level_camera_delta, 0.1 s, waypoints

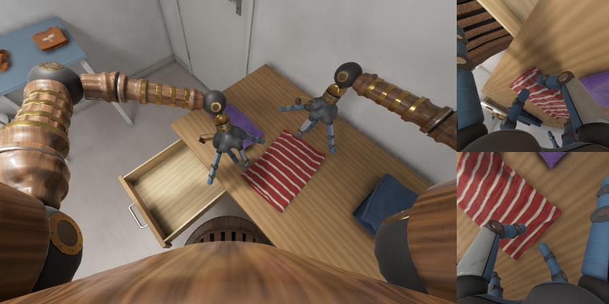R 338 738 473, -23 95 -20, 70 31 64, 45, tips 0 -32 179, 146 0 157, 0 32 179, -144 0 160. L 44 741 324, 32 86 -38, -56 50 66, 28, tips 0 24 179, 146 0 157, 0 -24 179, -140 0 163. Base. Head 0 63. Camera 1593, 0 89 45, 100 0 0

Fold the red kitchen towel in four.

R507501484503499496501t500500500i500500500m500500500r497500497 L500501500500500500501t500500500i500500501m500500500r494500494 B500500500 E501500
